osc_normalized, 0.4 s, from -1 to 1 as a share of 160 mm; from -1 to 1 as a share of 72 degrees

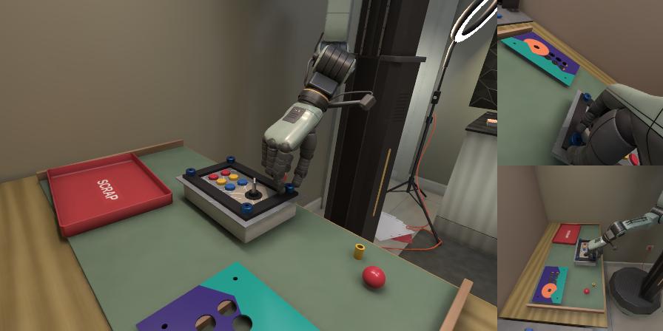R 377 385 894, 0 0 -100, 93 37 0, 13, tips 20 34 149, 20 79 150, 8 52 89, -13 49 79. Base. Camera 608 860 1166, -26 -87 -41, -96 27 3

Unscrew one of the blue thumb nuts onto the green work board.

[-0.001, 0.001, 0.001, 0.000, -0.001, -0.401, 0.78, 0.000, 0.000, 0.000, 0.000, 0.000, 0.000, 0.000, 0.000, 0.000, 0.000, 0.000, 0.000, 0.000, 0.000, 0.000]
